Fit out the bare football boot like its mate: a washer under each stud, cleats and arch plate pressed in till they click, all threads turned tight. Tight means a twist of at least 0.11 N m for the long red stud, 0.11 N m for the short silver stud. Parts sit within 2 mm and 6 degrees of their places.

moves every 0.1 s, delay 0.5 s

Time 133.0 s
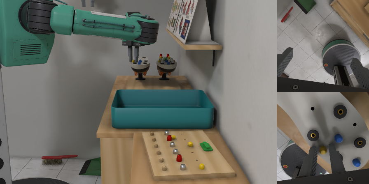C515 R493573691499600499585500448023e507527599 L426504773499600500555501416110e333464768

R496475460500501500500
R495487445
R494498437500501500500
R493505434
R493507434500501501500
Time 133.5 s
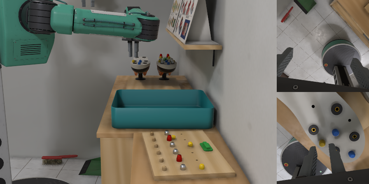C515 R493563688500600499585500448023e508522596 L426504773499600500555500416110e333464768

R493508434500502501500
R493508434
R493508434499501500500
R493508434499501500500
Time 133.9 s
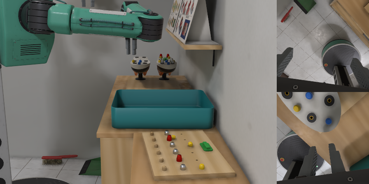C515 R490561662500600500585500447023e510523572 L426504772499600500555501416110e333464768

R493508435499501500500
R493508435500502500500
R494508435
R496508435499501501500
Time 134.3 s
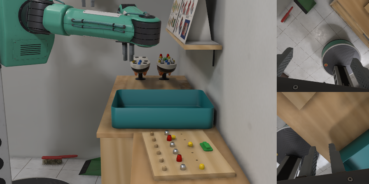C515 R488565633500600500583500445023e504523542 L426504772499600500555501416110e333464768

R498507436499501500500
R501507436499501500500
R505508435499501500500e434475459
R509508436500502500500e435478468
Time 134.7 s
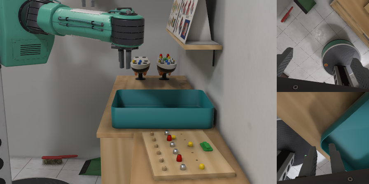C515 R486568608500600501582500443023e492521519 L426504772499600500555501416110e333464768

R512508437e440480476
R515508438e451482485
R519507439499501500500e461486490
R522507440e471490494
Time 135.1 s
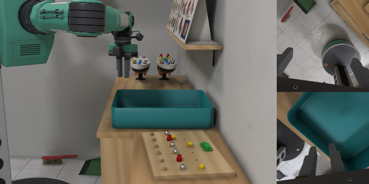C515 R486572580500600500581500442023e465511492 L426504772499600500555501416110e333464768

R525508441499501499500e481494497
R527508442499502499500e489497498
R528507443e498500500
R529507444500501500500e502501500
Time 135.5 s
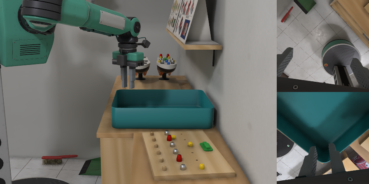C515 R494576549500600501580501440023e434500480 L426504772499600500555501416110e333464768

R530508444e509505501
R531508445499501499500e514506502
R531507445499502499500e518506503
R531507445e522508504
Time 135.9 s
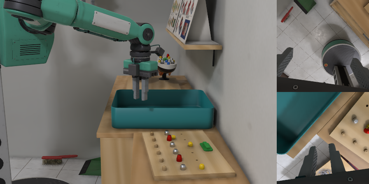C515 R506580523500600500579500438023e428498479 L426504772499600500555501416110e333464768

R531507445500501500500e525512505
R530508445e529514507
R531508446499501500500e534512511
R530509448e539513514
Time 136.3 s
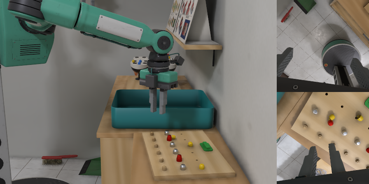C515 R520584498500600501577500437023e432500480 L426504772499600500555501416110e334464768

R527513455499501499500e540516516
R522518464499502499500
R512520480
R504518494
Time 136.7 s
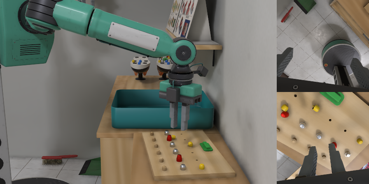C515 R532588476500600501577501436023e441504482 L426504772499600500555501416110e333464768

R501511501
R500503502
hold
hold
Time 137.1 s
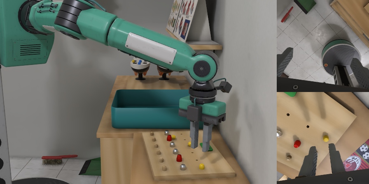C515 R543596457500600501575501434023e461512490 L426504772499600500555501416110e333464768

hold
hold
R499498502
R498498503
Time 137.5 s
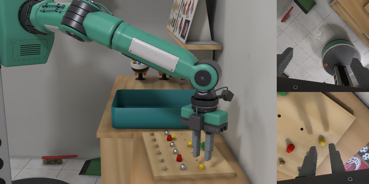C515 R544599456501600501575500434023e462513491 L426504772499600500555501416110e333464768

hold
hold
R499499501
R500504501
R500510500
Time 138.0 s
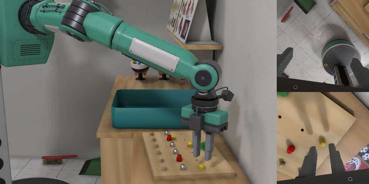C515 R544599457500600500575500434023e462512491 L426504772499600500555501416110e333464768

R499514500
R499514500
R499508500
hold
hold
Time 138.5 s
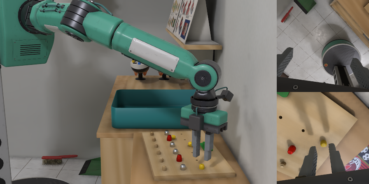C515 R544601457501600501575500434023e463513492 L426504772499600500555501416110e333464768

hold
hold
R499498500500500500477
hold
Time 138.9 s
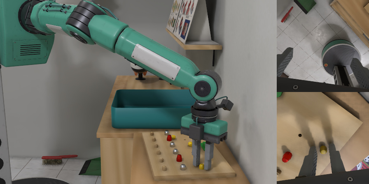C515 R544606457500600501575500434023e465514493 L426504772499600500555501416110e333464768

hold
hold
hold
hold
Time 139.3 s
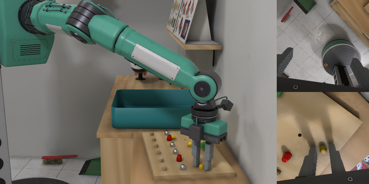C515 R544606457500600501575500434019e465514493 L426504772499600500555501416110e333464768

hold
hold
hold
R498499500
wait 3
R499497500
R499495500
R499493500
R499491500
R499491501
R499492501
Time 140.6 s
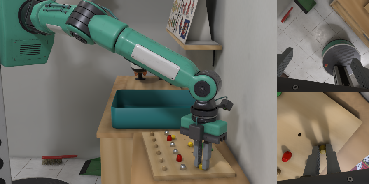C515 R544606457500600501575500434013e465514493 L426504772499600500555501416110e333464768

R499494500
hold
hold
hold
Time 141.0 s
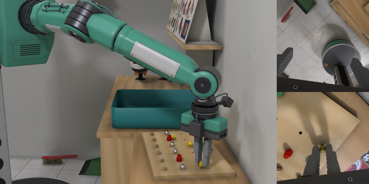C515 R544603457500600500575500434013e464513492 L426504772499600500555501416110e333464768

R498485501
R497471504
R489466516
R480468530500499500500e462487482
R473474542501498500500e457489482
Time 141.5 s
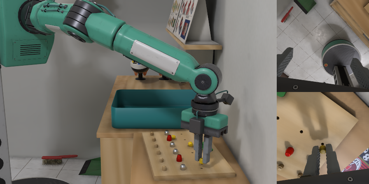C515 R544602457500600501575500434013e464513492 L426504772499600500555501416110e333464768

R469482550501497500500
R466489554501497500500
R465492556501498500500
R465492556501498501500e474490495
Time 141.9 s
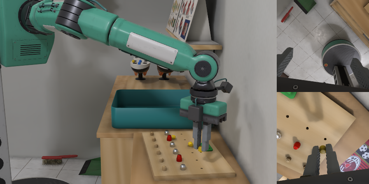C515 R541590462501600500575500434013e451508485 L426504772499600500555501416110e333464768

R465492556501497501500e477494496
R466493557501497501500e484493498
R469493557501498501500e490494499
R472494559501498501500e498498500
